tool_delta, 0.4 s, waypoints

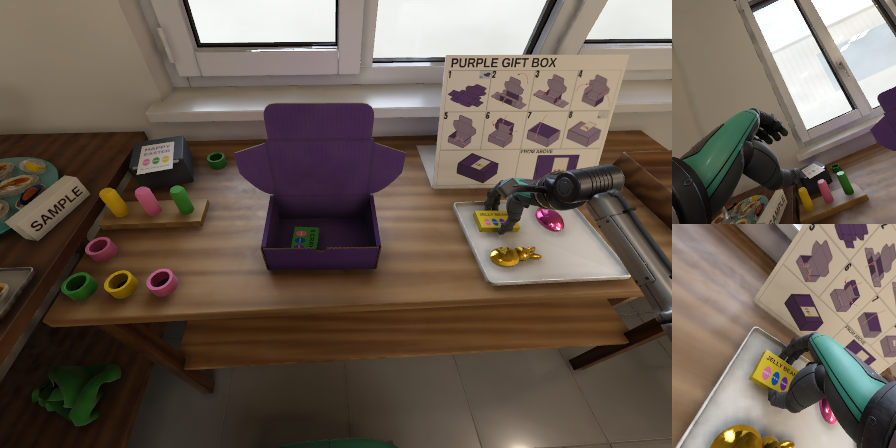R 368 479 438, 1 100 1, 0 -1 100, 48, tips 16 15 124, 24 78 126, 6 78 125, -10 40 60, -21 40 55. L -429 238 221, 25 52 81, 5 83 -55, 55, tips 15 -12 124, 21 -82 126, 4 -82 126, -13 -83 121, -27 -85 109. Base. Head -3 40. Camera 501, 1 75 66, 100 -1 0

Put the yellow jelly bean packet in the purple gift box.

R500500475500500498485t500509499i499496500m500495499r500500497l500500498 L500500500500500500501t500501501i500500500m500500500r500500500l500500500 B500500500
